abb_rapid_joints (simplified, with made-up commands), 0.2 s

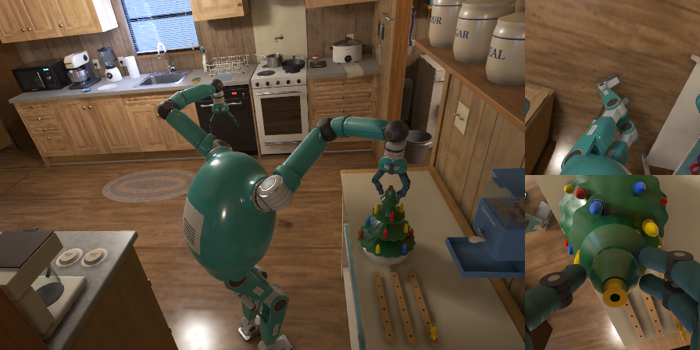R joints 134 16 91 98 64 102 148, 381 -475 279, 0 0 -100, 52 -85 0, 41, tips 0 -29 145, 12 28 146, -12 29 146. L joints 75 146 -54 111 -52 93 -32, 237 524 269, 0 0 -100, 89 -46 0, 126, tips 0 75 145, 12 -74 147, -12 -74 147. Torso joints 435. Base. Camera -457 -1080 1000, 41 74 -53, 83 -55 -12
T_ROB_R: MoveAbsJ [134.4,15.8,91.0,98.4,64.2,102.4,148.5], v10, fine, tool0;
T_ROB_R: g_MoveTo 40.6;
T_ROB_R: Set_thumb [0.0,-29.1,145.0];
T_ROB_R: Set_index [11.5,28.4,146.3];
T_ROB_R: Set_middle [-11.5,28.7,146.4];
T_ROB_L: MoveAbsJ [75.3,146.0,-54.1,111.0,-52.0,92.6,-32.4], v10, fine, tool0;
T_ROB_L: g_MoveTo 126.1;
T_ROB_L: Set_thumb [0.0,75.1,145.4];
T_ROB_L: Set_index [11.5,-74.0,146.6];
T_ROB_L: Set_middle [-11.5,-74.0,146.6];
Set_torso [435.1];
Set_base [0.0,0.0,0.0];

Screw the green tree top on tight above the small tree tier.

T_ROB_R: MoveAbsJ [138.3,16.1,95.1,98.3,61.2,98.4,124.1], v100, fine, tool0;
T_ROB_R: g_MoveTo 41.4;
T_ROB_R: Set_thumb [0.0,-29.0,145.0];
T_ROB_R: Set_index [11.5,28.9,146.2];
T_ROB_R: Set_middle [-11.5,28.9,146.3];
T_ROB_L: MoveAbsJ [75.4,146.1,-54.1,110.9,-52.0,92.7,-32.4], v10, fine, tool0;
Set_base [0.1,0.1,0.0];
